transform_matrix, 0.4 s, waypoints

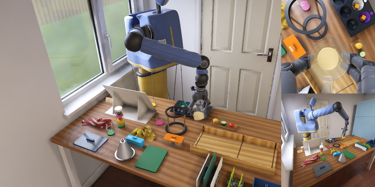R 762 -214 216, -16 3 -99, 9 100 2, 70, tips 0 -47 176, 15 47 178, -15 45 178. Base. Camera 1797 -1179 1132, -78 41 -47, 51 85 -10
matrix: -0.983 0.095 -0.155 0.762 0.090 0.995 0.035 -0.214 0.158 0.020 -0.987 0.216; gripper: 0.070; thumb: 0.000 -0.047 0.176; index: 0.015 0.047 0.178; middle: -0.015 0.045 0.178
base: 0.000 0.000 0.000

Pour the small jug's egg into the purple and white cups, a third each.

matrix: -0.971 -0.218 -0.100 0.724 -0.219 0.976 -0.003 -0.164 0.099 0.019 -0.995 0.217; gripper: 0.056; thumb: 0.000 -0.031 0.173; index: 0.015 0.033 0.176; middle: -0.015 0.033 0.176
